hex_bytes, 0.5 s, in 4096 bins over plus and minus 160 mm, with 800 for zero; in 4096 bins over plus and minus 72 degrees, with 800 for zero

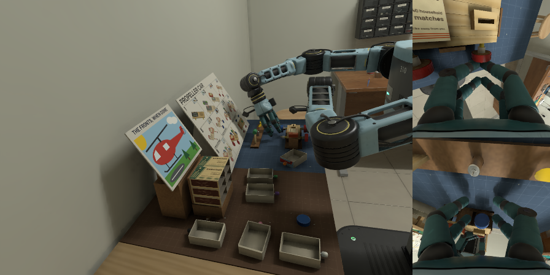R 229 418 908, 36 89 -28, 30 17 94, 39, tips 19 -28 131, 19 27 131, -19 28 131, -19 -27 131. L 370 410 859, 16 87 47, 28 -50 82, 0, tips 18 4 131, 19 -8 131, -19 -6 131, -19 6 131. Base. Camera 450, -6 41 91, 99 14 0

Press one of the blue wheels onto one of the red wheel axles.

7D97FE810800800800B898008418018007B28018007BE8008008437F9801802805800800800FFF7FD80C80B80080080080080080080080F80F800800800
